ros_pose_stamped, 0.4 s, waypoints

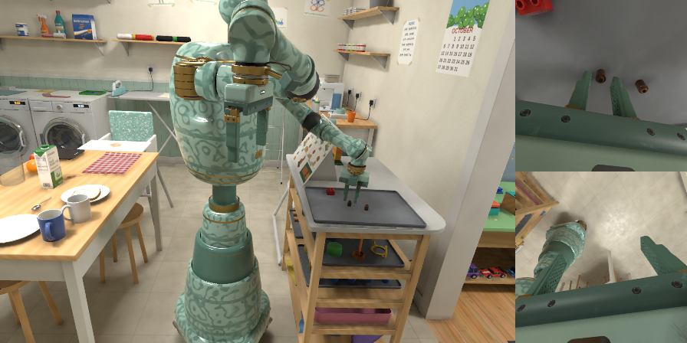R 336 -485 422, 0 0 -100, 0 -100 0, 110. L 470 213 37, -1 1 -100, 100 2 -1, 30. Base. Camera 595 -1018 610, -38 85 -37, 91 42 5
right_pose: {position: {x: 0.3363, y: -0.4848, z: 0.4222}, orientation: {x: -1.000, y: 0.000, z: 0.000, w: 0.000}}
right_gripper: {position: 0.1100}
left_pose: {position: {x: 0.4703, y: 0.2126, z: 0.0369}, orientation: {x: -0.700, y: -0.714, z: -0.001, w: 0.010}}
left_gripper: {position: 0.0296}
base: {forward: 0.0000, left: 0.0000, turn_left: 0.000}

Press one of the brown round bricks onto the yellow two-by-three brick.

left_pose: {position: {x: 0.4701, y: 0.2131, z: 0.0226}, orientation: {x: -0.686, y: -0.727, z: 0.002, w: 0.009}}
